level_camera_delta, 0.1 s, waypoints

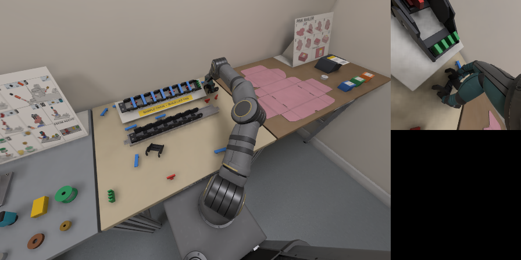R 92 500 732, 19 98 9, -41 0 91, 52, tips 13 8 105, 18 71 105, 3 72 105. Base. Head -27 52. Camera 1376, 0 78 62, 100 0 0

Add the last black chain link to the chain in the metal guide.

R500463500500500500485t501515499i500489499m500494499 B501500500 E501500
